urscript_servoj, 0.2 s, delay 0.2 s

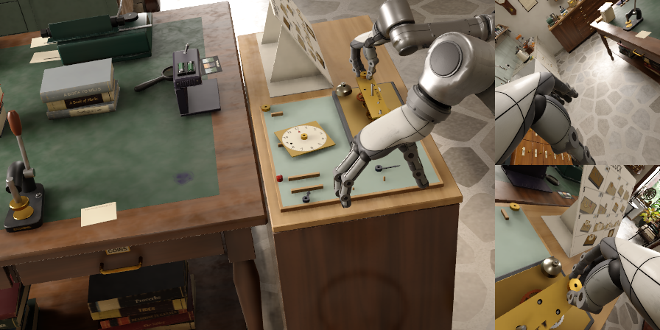R joints -6 56 5 111 22 -88 72, 472 -649 98, 1 1 -100, 48 -88 0, 16, tips 16 33 133, 26 65 135, 6 66 135, -11 45 61. L joints 73 66 -42 121 70 -96 65, 634 236 435, 0 0 -100, -100 0 0, 104, tips 9 10 133, 25 -112 135, 6 -113 135, -11 -113 131. Torso joints 735. Base. Camera 837 1111 1172, 0 -80 -60, -99 10 -13
servoj([-0.1009, 0.9717, 0.0803, 1.9323, 0.3834, -1.5378, 1.2583]) # right
rq_move(215) # right
set_thumb([0.016, 0.033, 0.133]) # right
set_index([0.026, 0.065, 0.135]) # right
set_middle([0.006, 0.066, 0.135]) # right
set_ring([-0.011, 0.045, 0.061]) # right
servoj([1.2796, 1.1475, -0.7309, 2.1058, 1.2160, -1.6744, 1.1339]) # left
rq_move(0) # left
set_thumb([0.009, 0.010, 0.133]) # left
set_index([0.025, -0.112, 0.135]) # left
set_middle([0.006, -0.113, 0.135]) # left
set_ring([-0.011, -0.113, 0.131]) # left
set_torso([0.735])
set_base([0.000, 0.000, 0.0000])

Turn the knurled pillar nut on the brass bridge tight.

servoj([-0.0242, 0.9315, 0.0480, 1.9052, 0.3088, -1.7055, 1.4051]) # right
rq_move(214) # right
set_index([0.026, 0.066, 0.135]) # right
set_ring([-0.011, 0.045, 0.062]) # right
servoj([1.2788, 1.1491, -0.7293, 2.1082, 1.2171, -1.6741, 1.1350]) # left
set_base([0.000, 0.000, 0.0002])
